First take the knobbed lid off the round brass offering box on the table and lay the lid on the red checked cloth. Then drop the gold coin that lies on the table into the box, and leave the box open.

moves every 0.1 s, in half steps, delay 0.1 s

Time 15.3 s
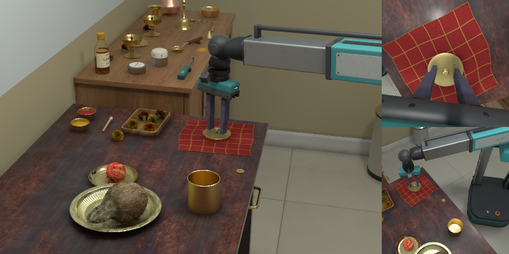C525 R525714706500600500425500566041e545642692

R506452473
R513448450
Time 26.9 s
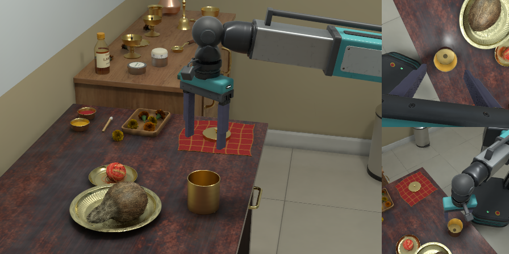C525 R512672602500600500425500566091e537606601

hold
hold
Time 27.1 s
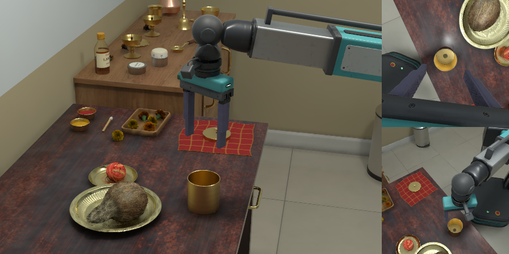C525 R512672602500600500425500566091e537605601

hold
hold
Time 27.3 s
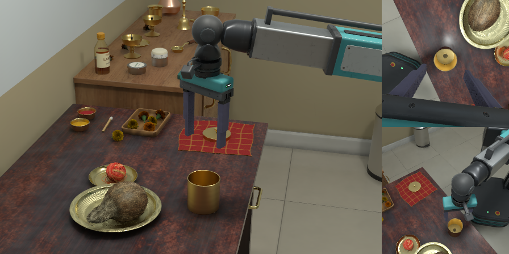C525 R512672602500600500425500566091e537605601

hold
hold
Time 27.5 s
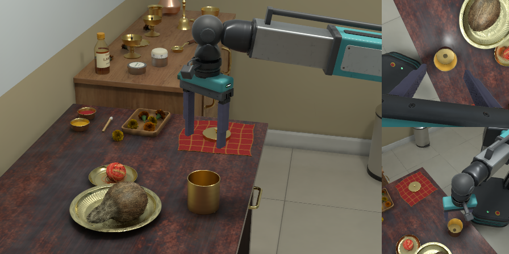C525 R512672602500600500425500566091e537605601

hold
hold
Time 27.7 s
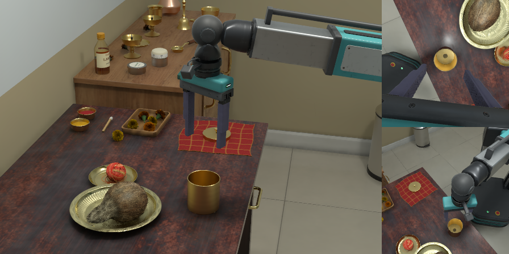C525 R512672602500600500425500566091e537605601

done
